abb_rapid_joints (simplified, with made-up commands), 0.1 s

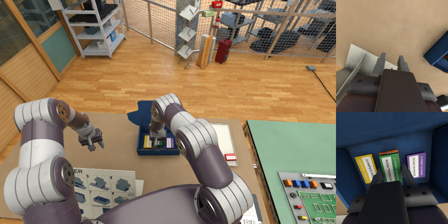R joints -12 64 25 74 -25 10 53, 502 -109 38, 15 -5 -99, -28 -96 0, 52. L joints 5 49 19 84 1 29 -3, 501 223 156, 0 -1 -100, 3 -100 1, 36. Torso joints 946. Base. Camera 18 -22 917, 61 -19 -77, -29 -96 0
T_ROB_R: MoveAbsJ [-12.5,63.6,25.2,73.8,-25.2,10.5,53.3], v10, fine, tool0;
T_ROB_R: g_MoveTo 51.9;
T_ROB_L: MoveAbsJ [4.6,49.0,18.6,83.7,0.6,28.8,-3.3], v10, fine, tool0;
T_ROB_L: g_MoveTo 36.5;
Set_torso [945.8];
Set_base [0.0,0.0,0.0];

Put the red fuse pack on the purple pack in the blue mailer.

T_ROB_R: MoveAbsJ [-12.3,57.2,24.6,79.5,-22.7,11.7,50.7], v300, fine, tool0;
T_ROB_L: MoveAbsJ [4.6,48.8,18.7,83.9,0.6,28.7,-3.4], v10, fine, tool0;
Set_base [0.1,0.1,0.0];
